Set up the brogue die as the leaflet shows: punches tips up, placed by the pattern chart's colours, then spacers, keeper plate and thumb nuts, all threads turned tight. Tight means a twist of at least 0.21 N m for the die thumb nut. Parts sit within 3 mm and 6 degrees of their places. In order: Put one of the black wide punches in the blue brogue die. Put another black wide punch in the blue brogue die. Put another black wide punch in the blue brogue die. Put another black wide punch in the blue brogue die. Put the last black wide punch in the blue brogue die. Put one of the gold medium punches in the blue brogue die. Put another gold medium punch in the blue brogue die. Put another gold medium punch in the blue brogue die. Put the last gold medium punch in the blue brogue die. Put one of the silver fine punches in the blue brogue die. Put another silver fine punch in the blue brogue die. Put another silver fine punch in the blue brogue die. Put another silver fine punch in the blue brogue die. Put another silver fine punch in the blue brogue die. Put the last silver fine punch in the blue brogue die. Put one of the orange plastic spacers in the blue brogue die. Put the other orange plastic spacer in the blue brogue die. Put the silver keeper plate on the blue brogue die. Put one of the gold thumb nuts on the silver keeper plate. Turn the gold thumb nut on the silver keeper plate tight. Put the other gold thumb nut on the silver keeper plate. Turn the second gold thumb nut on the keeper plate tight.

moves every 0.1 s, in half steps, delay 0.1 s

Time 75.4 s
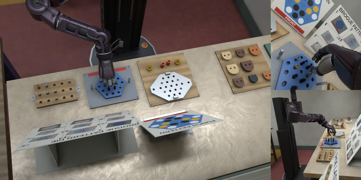C565 R494754378502600492522491403018t512524604i520554605m506555605r492533555l482533550e425699428

R383500495499514501500
R384500497499514501500
R383498495500516500500
R383498495500516500500
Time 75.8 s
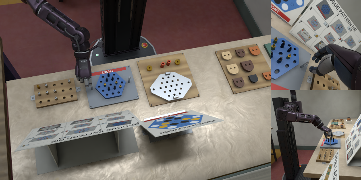C565 R470754377501600491513491401018t512524604i520554605m506555605r492533555l482533550e414693443

R383498495501516501500
R384500497501516501500
R385500495500516500500e485486544
R385500495499516501500e488490538
